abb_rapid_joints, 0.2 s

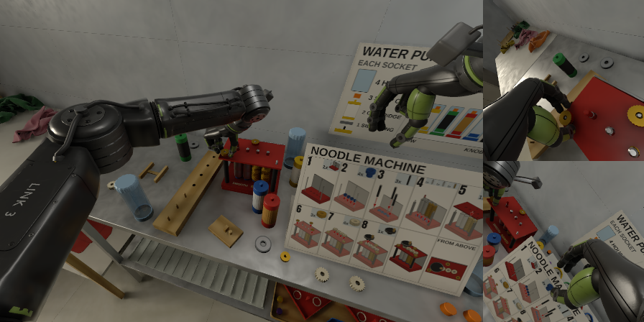R joints 128 68 -95 119 93 -82 42, 423 -261 1181, 0 0 -100, 98 18 0, 34, tips 15 22 125, 24 72 126, 7 71 125, -10 40 66, -22 39 59. L joints 94 6 -98 68 64 -101 115, 590 61 988, 0 -1 -100, -56 -83 1, 28, tips 15 -25 124, 24 -68 125, 6 -68 125, -10 -41 57, -22 -41 51. Torso joints 430. Base. Head 1 43. Camera 106 -1 1404, 73 2 -69, 2 -100 0
T_ROB_R: MoveAbsJ [128.4,67.9,-95.1,118.8,92.7,-82.0,42.3], vmax, fine, tool0;
T_ROB_R: g_MoveTo 34.2;
T_ROB_R: Set_thumb [15.0,22.2,124.8];
T_ROB_R: Set_index [23.8,71.6,125.7];
T_ROB_R: Set_middle [6.5,71.3,125.1];
T_ROB_R: Set_ring [-10.0,40.1,65.8];
T_ROB_R: Set_little [-21.5,39.2,59.5];
T_ROB_L: MoveAbsJ [94.2,6.0,-97.6,67.7,63.7,-100.9,115.5], vmax, fine, tool0;
T_ROB_L: g_MoveTo 27.7;
T_ROB_L: Set_thumb [15.3,-25.3,124.4];
T_ROB_L: Set_index [24.3,-68.2,125.3];
T_ROB_L: Set_middle [6.3,-67.9,125.1];
T_ROB_L: Set_ring [-9.6,-41.1,57.3];
T_ROB_L: Set_little [-22.1,-41.1,51.5];
Set_torso [430.0];
Set_base [0.0,0.0,0.0];
Set_head [1.1,43.2];

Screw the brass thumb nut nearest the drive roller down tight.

T_ROB_R: MoveAbsJ [128.2,68.0,-95.2,119.1,92.5,-81.8,42.5], vmax, fine, tool0;
T_ROB_R: g_MoveTo 34.3;
T_ROB_R: Set_thumb [15.1,21.5,124.6];
T_ROB_R: Set_middle [6.2,71.8,125.1];
T_ROB_R: Set_ring [-10.1,40.4,66.4];
T_ROB_R: Set_little [-20.9,38.6,59.6];
T_ROB_L: MoveAbsJ [92.5,-2.6,-96.5,50.0,67.5,-109.3,126.2], vmax, fine, tool0;
T_ROB_L: g_MoveTo 27.0;
T_ROB_L: Set_thumb [15.5,-25.5,124.4];
T_ROB_L: Set_index [24.3,-67.6,125.3];
T_ROB_L: Set_middle [6.3,-68.3,125.2];
T_ROB_L: Set_ring [-9.7,-40.1,61.4];
T_ROB_L: Set_little [-22.0,-41.5,54.0];
Set_torso [431.9];
